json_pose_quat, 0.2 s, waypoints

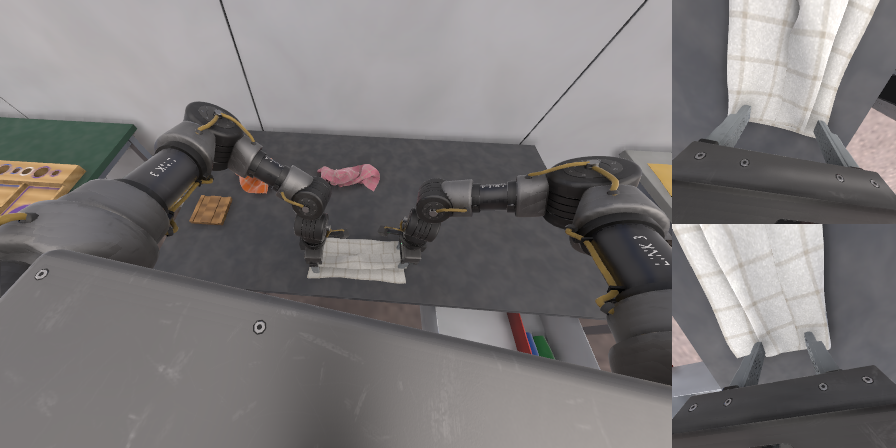R 432 -139 826, 0 0 -100, 99 14 0, 56. L 376 131 826, 0 0 -100, -99 -14 0, 89. Base. Head 12 60. Camera 116 14 1523, 49 10 -87, 21 -98 0
{"right": {"position": [0.432, -0.139, 0.826], "rotation": [0.001, -0.657, -0.754, 0.002], "gripper": 0.056}, "left": {"position": [0.376, 0.131, 0.826], "rotation": [0.002, 0.756, -0.654, 0.000], "gripper": 0.089}, "base": [0.000, 0.000, 0.000], "head": [0.210, 1.048]}

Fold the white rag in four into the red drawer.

{"right": {"position": [0.442, -0.138, 0.827], "rotation": [0.003, -0.656, -0.755, 0.005], "gripper": 0.046}, "left": {"position": [0.381, 0.131, 0.827], "rotation": [0.009, 0.756, -0.654, -0.005], "gripper": 0.049}}
